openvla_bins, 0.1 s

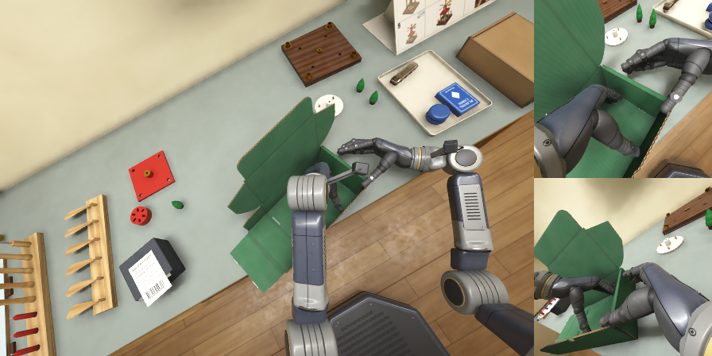R 232 -29 635, -83 53 19, -44 -82 35, 96, tips 29 -5 125, 21 104 125, 4 106 125, -13 107 122, -28 104 102. L 181 31 656, 52 47 71, 14 78 -62, 96, tips 13 11 123, 19 -103 125, 4 -106 125, -11 -109 121, -28 -105 102. Base. Camera 1484, -18 -35 -92

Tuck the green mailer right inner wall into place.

128 129 128 128 128 128 252 128 126 128 128 128 128 128 128 128 128 128 128 128 128 128 128 129 128 128 128 128 255 129 128 128 128 128 128 128 128 128 128 129 128 128 128 128 129 127 128
